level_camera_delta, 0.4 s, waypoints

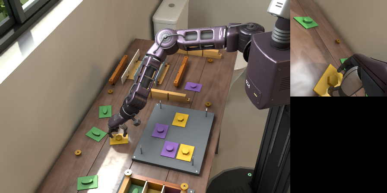R -188 1049 927, 0 100 0, -100 0 -7, 26, tips 13 13 104, 12 66 106, 5 37 62, -8 34 56, -18 33 50. Base. Camera 1076, -5 67 74, 100 7 0

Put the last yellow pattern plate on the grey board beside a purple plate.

R501507500500500500501t500500500m500500500l500500500 B500500500
